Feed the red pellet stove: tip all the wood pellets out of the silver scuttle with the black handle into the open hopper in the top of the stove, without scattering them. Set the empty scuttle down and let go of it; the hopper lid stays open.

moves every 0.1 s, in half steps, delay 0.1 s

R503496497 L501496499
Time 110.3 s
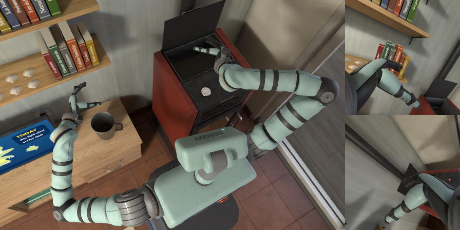C565 R541702412420515558559536572081t513490603i520589604m505590605e633683355 L437740377570532564564513424081t513510603i520411604m505411605e419778274

hold
Li501500500
R501498499 Lm501500500
Li502500500m502500500
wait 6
Ri501500500
Rm501500500
Ri502500500m502500500
hold
hold
hold
hold
R503498497499500501500i500499500 L503498497i500501500
R501506499493500505500t500506501i500491501m500494500 L500506500500502503500t500494501i500509501m500506500
R501518501485500511500t500511501i500486501m500488500 L499512501499502507500t500489501i500514501m500512500
R501530501477500517500t500512501i500486501m500488500 L497516503498502509500t500488501i500514501m500512500
R501536501471500520500t500512500i500490500m500488500 L496518504498504509500t500488500i500510500m500512500
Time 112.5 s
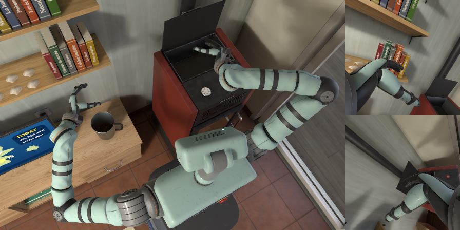C565 R541704412419515557557543570075t513495604i520581605m505584605e633684356 L436742377569534564563515424075t513505604i520419605m505416605e419778274

R503544503467502525500t500504500i500496500m500495500 L495520506499504510500t500496500i500504500m500505500
R503550503462504528500t500505500i500497500m500495500 L495520506499502510500t500495500i500503500m500505500
R504552501458504529500t500504500m500498500 L495522506498502511500t500496500m500502500
R506552500457506531500t501516499i500493500m500493499 L493524507498504511500t500484499i500507500m500507499
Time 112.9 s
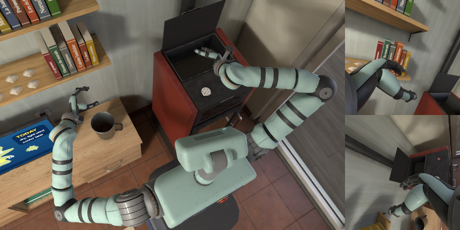C565 R541714413417514554547569555056t513504605i520572605m505574605e636689361 L435748379568540561560518422056t513496605i520428605m505426605e420779274

R507552498457508531500t500501500i500500499m500499500 L493526507498504511500t500499500i500500499m500501500
R507550498456510528500t500512499i500494499m500492499 L492528506498504511500t501488499i500506499m500507499
R508548499456510528500t499495500i500503500m500501500 L492530506498504511500t500505500i500497500m500499500
R510546498458510529500m500501500 L492532506499504513500m500499500e509514508
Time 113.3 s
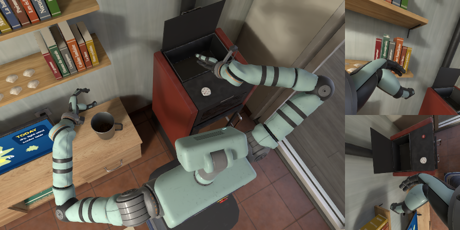C565 R542726414418512555531592525044t513512604i520568605m505570605e639696365 L433755381566547559556522420044t513488604i520432605m505430605e420780275

R511546496458512529500 L492534509498504514500e510516509
R513546498458514529500t500496500 L491534510498504514500
R513546498458514529500 L491534510501504514500
R514546496458514529500 L491538508501506514500t500501500
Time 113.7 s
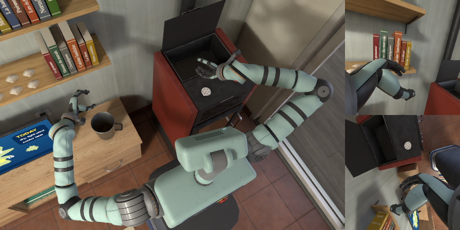C565 R544737414420512559508599491049t512509604i520570605m505571605e644704367 L430763383563554556550526418049t513491604i520430605m505430605e422783276

R515544495456516528500 L491540508501506514500
R515542495456518528500 L491540510501504514500
R517544496459518528500 L491540510501504514500
R517544496461518529500 L491540510504506514500
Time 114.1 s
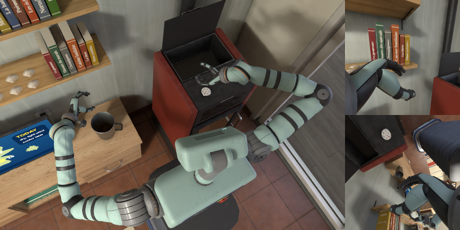C565 R547748414425515565483590460050t512508604i520570605m505571605e649713367 L428773386559560554544532416050t513492604i520430605m505429605e425786278

R515544495461518529500e519534490 L491540510504506514500
R515544495459518528500e516530491 L491542510504506514500
R515546492459518528500e514534491 L491542510505506515500
R514546491461520529500 L491542510504504517500
